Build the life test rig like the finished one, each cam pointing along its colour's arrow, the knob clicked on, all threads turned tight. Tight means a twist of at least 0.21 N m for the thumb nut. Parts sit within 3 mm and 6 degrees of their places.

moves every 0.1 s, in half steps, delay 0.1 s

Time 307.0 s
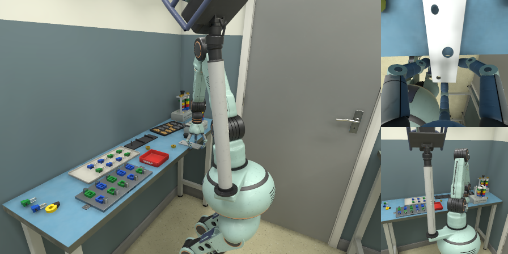C521 R515648553501600499585500552058t500462647i532519646m469518646e522508515

Rt500501500i499499500m501500500
Rt500508498i490493497m509495497
Rt500515496i482489494m516491494
Rt500518495i479487492m520488492
Rm518489493
Rt500516495
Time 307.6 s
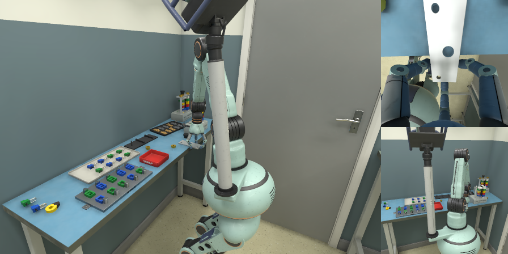C521 R515648553501600499585500552052t500464646i530519646m474515645e522508515

Ri482486493m514492495
hold
Ri482485493
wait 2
R500498500
R500494500i483484493
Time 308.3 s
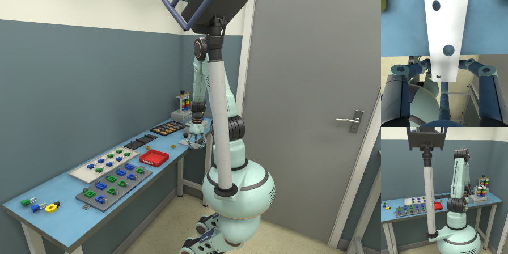C521 R515648553501600499585500552051t500465646i529519646m474515645e522508515

R500490500
R498486500
R492488503
R486490507
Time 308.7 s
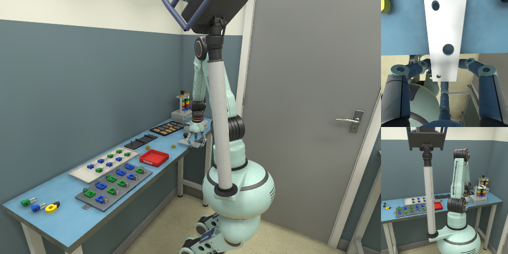C521 R514646553501600499585500552051t500464646i530519646m475515645e522507513

R481492509t500516495i482484492m513493495
R477494512
R477496512
R477496512
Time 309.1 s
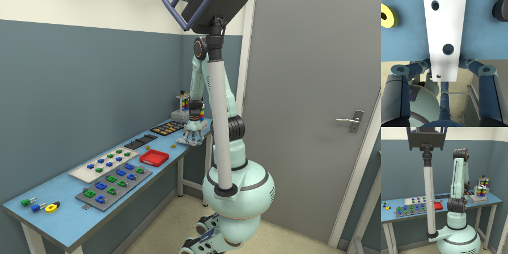C521 R510645555501600499585500552051t500464646i531519646m475515645e521507513

R481498509
R484498507i482483492
R488498507
hold
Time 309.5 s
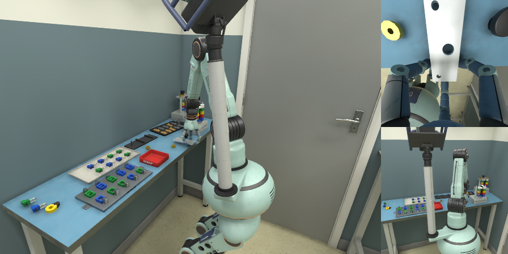C521 R506644557501600499585500552051t500464646i531518646m475515645e520508514

hold
R500498500
hold
Ri482483492m511492496
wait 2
R498496500500498500500
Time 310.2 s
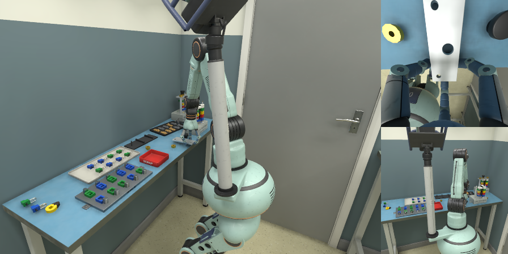C521 R506644557501600499585500552051t500464646i531518646m475514645e520508514

R498488500500496500500
R496478502500492500500
R494470504500486502500
R492458507500482502500
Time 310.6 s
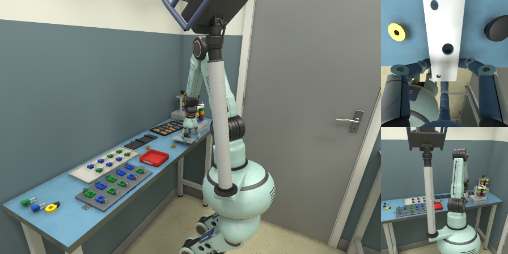C521 R505640558501600499582500558051t500464646i531518646m475514645e521507511

R491446509500478500500i482482491m510493496
R491438511500476500500
R491436511500474502500
R489434511500472502500
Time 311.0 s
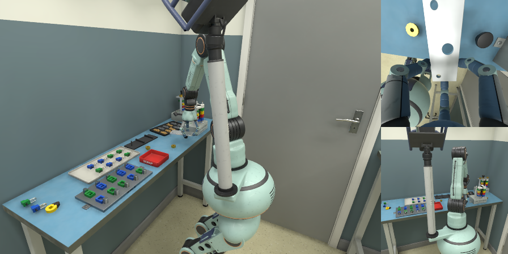C521 R503628560500600499570500571051t500464646i531517646m475514645e525503503

R489432511500470500500
R489432511500472500500m509494497
R489434511498472502500
R489434511498472502500
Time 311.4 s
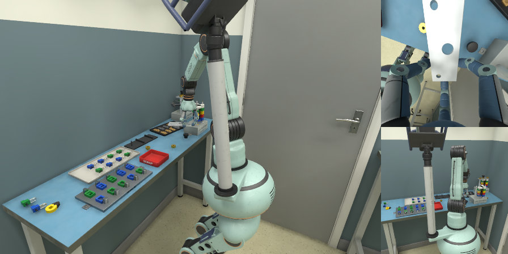C521 R501613562500600499553501585051t500464646i531517646m475514645e528501497

R489434513500474500500
R491434517500474500500
R494436523500472502500
R498440530500472502500
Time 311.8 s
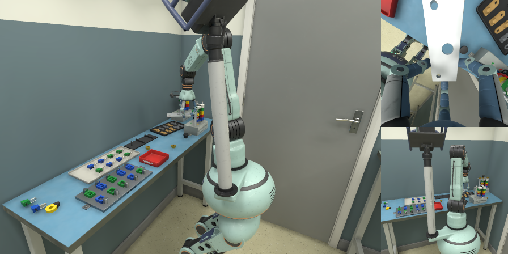C521 R499599565500600499534501594051t500464646i531517646m475514645e530500493

R503444538498472500500
R510452549498470500500t501517494m508494497
R514462559500470502500
R521472567500470502500
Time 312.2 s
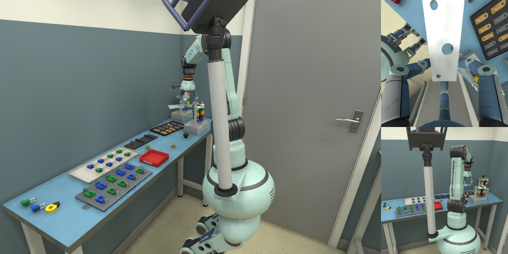C521 R501588576499600498513502599051t500464646i531517646m475514645e529501498

R525482568500470502500
R527492572500468502500
R529498572500468500500t501517495i481483491m507494498
R529500570502470500500
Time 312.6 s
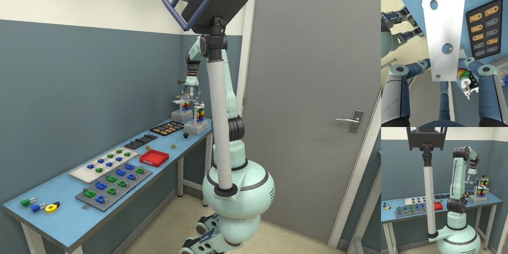C521 R507586591499600497489502599051t500464646i531517646m475514645e527505510

R529500570502470502500
R529500572502468502500
R529500572500468502500
R529500568500470500500
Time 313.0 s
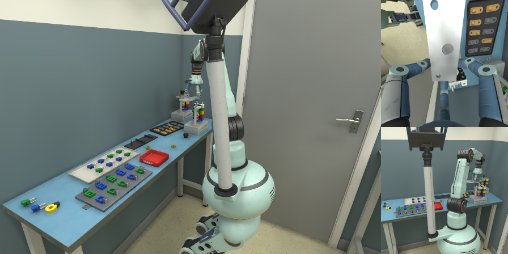C521 R513586606498600498466502594051t500464646i531518646m475514646e528510523

R527500564500472500500
R522500555502476502500
R520500547502480502500
R517502539500486500500t501517494i481482490m507495497
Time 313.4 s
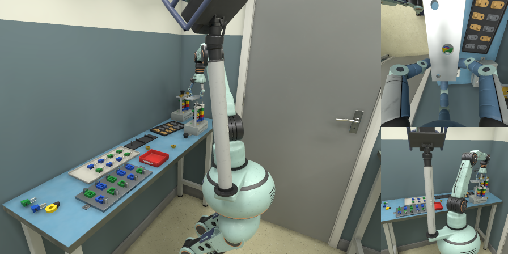C521 R518586619498600498449501586051t500464646i531518646m475514646e529517534

R512504533500494500500
R512506529t501517495i482482491
R512508527
R510514523
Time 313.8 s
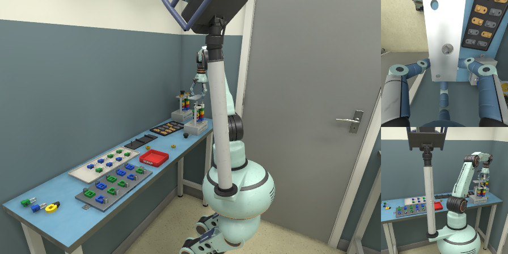C521 R521587625498600498447501585051t500463646i530517646m475514645e531522541

R507520518
R505520510
R502516504t501518494i483482491m506496498
R500510500
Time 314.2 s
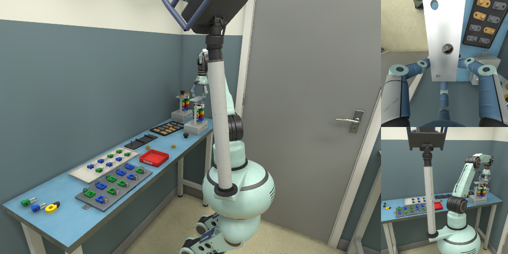C521 R522591628498600498447501585051t500463646i530517646m474514645e531524543

R500506500
hold
hold
hold
R500502500500498498500
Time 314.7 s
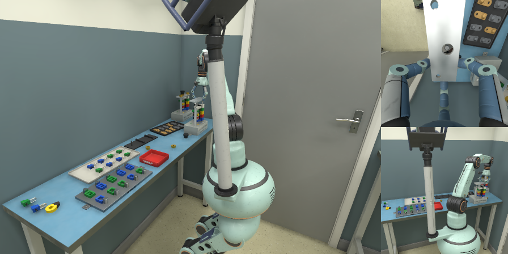C521 R522592628498600498447501585051t500463646i531517646m474514645e531524543

R500506500500496498500
R498512500
R500514500
R500514500
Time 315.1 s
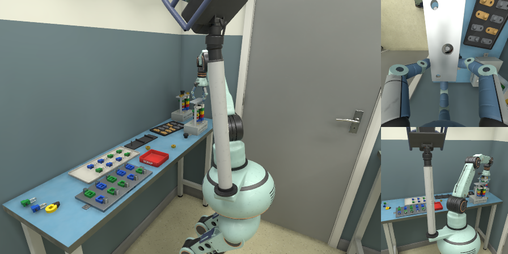C521 R522594628499600498445501584051t500463646i531517646m474514645e530524544

R500510502
R500506500
R502504496
R502504498
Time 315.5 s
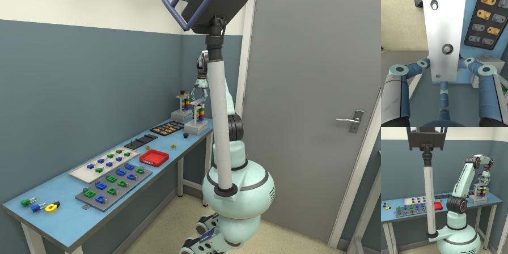C521 R522596628499600498445501584051t500463646i531517646m474514645e530524544

R500504500
R498504502
R498504500
hold
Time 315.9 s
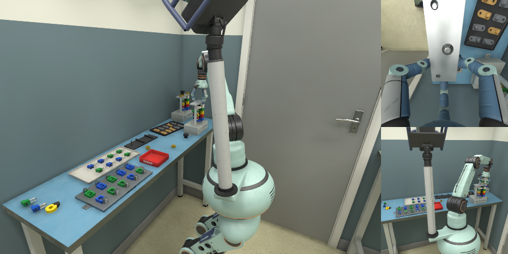C521 R522597628499600498445501584051t500463646i531517646m474514645e530525544

hold
hold
R500504500502500498500
R500510500
R500512500
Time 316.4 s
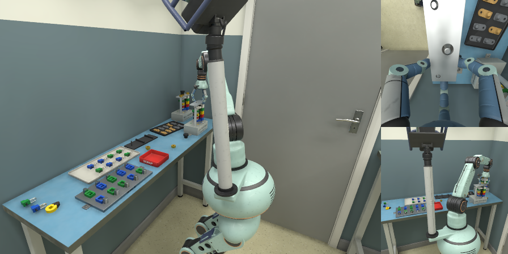C521 R522598628500600499445501584051t500463646i531517646m474514645e530524543

R500510502
R502506500
R504504498
R502502498
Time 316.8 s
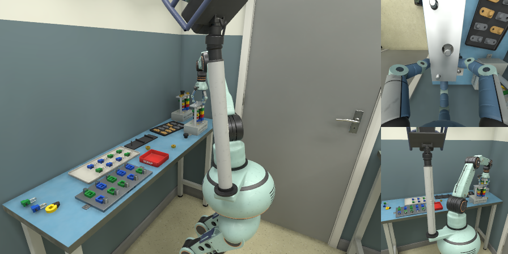C521 R522600628500600499445501584051t500463646i531517646m474514645e530524544

R500502500
R498504500
hold
hold
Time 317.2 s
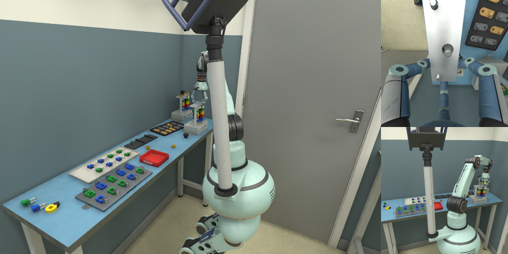C521 R522600628499600499445501584051t500463646i530517645m474514645e530524544

R500500500
hold
Ri484482492
hold
Rt501515496i486485494m505497499
Rt500506498i494493498m502499499
R500502500t500499500i501500500m499500500
Rt500497500i502501500m498501500
Rt500496500i504502500m496502500
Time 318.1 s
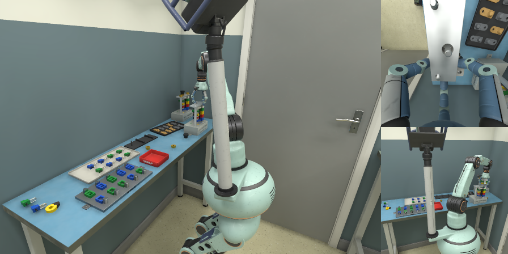C521 R522600628500600499445501584054t500461646i531518645m473514645e530524544

Rt500494500i507504501m489507501
Rt500494500i508504501m490507501
Rt500498500i505503501
hold
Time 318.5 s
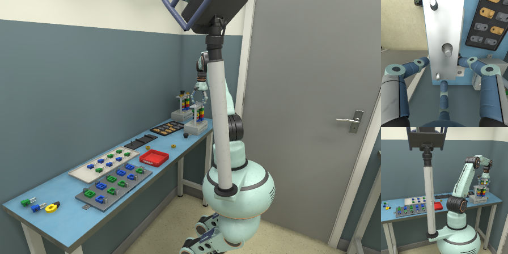C521 R522601628500600499445501584070t500455646i537521646m464520646e530525544

hold
R500498500i499500500
R500496500
R500494500
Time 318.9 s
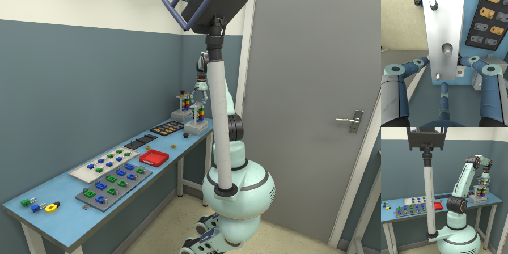C521 R522600628500600499445501584072t500456646i538522646m463521646e530525544

R500486500
R500476500t500503500i497498500m503499500
R500456500t500512500i490494500m510494500
R498436498i490494500m510494500
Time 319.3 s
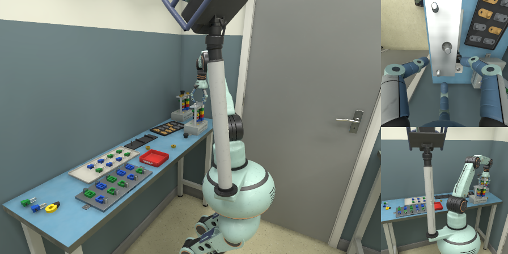C521 R522594628500600499445501584065t500459646i535521647m465520646e530524543

R483438481t500511500i490494500m510495500
R465454460500502500500t500503499i495497499m505498499
R443482436t500501500i498499500m502499500
R428510417500502500500t500504499i495497498m505497498
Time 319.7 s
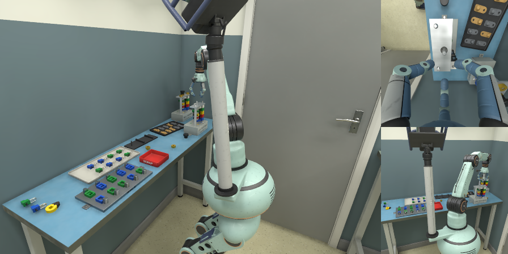C521 R515585620500600499446501584046t500468646i526515646m474515646e528518535

R423530409500502500500t500501501i499499501m501499501
R419542406500502500500t500503500i495497499m504497499
R419548406500504500500t500500501i502501501m498501501
R419550408
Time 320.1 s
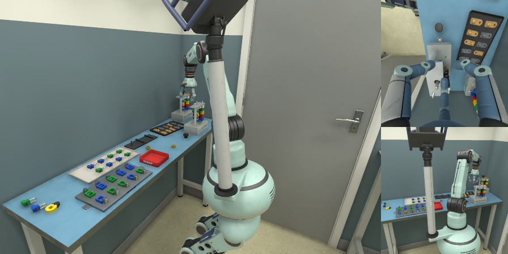C521 R498593600500600500448500585039t500471646i523513646m477513646e523510520

R421550410
R421550410498502502500
R421550408498504502500
R421550408
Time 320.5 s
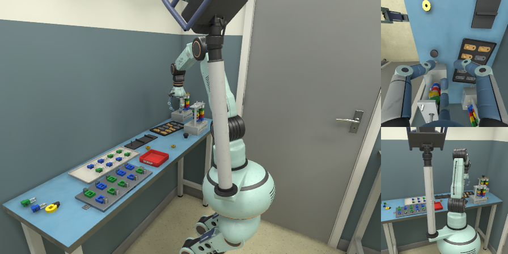C521 R481605580500600500450500586043t500471647i526515646m474515646e519507511

R421548410500502500500
R419550408500502500500
R421550410500502502500
R423550411500504502500
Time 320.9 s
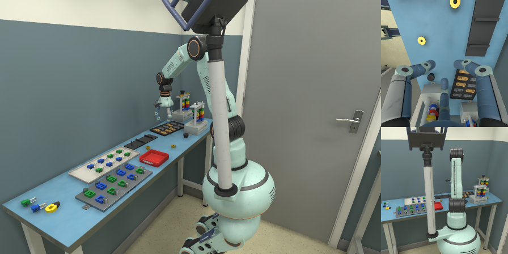C521 R463615560501600500451500587043t500471647i526515646m474515646e514508506

R425550413
R425552413498502502500
R436550427498502502500
R450546444
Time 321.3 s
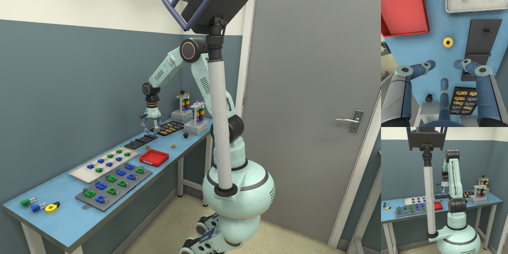C521 R448626542501600501453500588043t500471647i526515646m474515646e505511504

R470542468
R489538489
R498530498
R500520500
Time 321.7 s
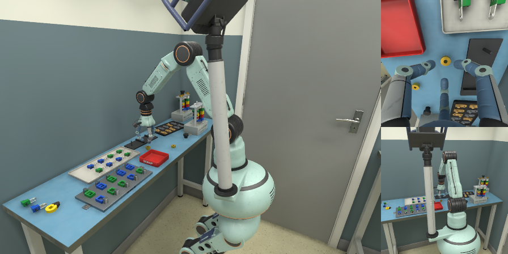C521 R444635538500600500453500588043t500471647i526515646m474515646e500514505

R500512500
R502506502
hold
R500502500
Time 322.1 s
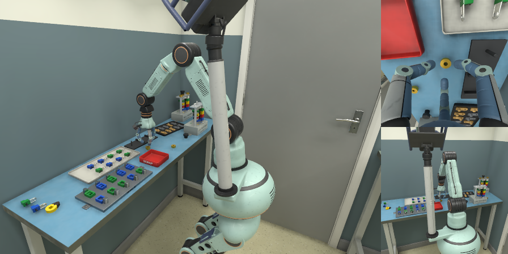C521 R444636538500600500453500588043t500471647i526515646m474515646e499515506

hold
R500500500
hold
R500506500500502500500
R498514500
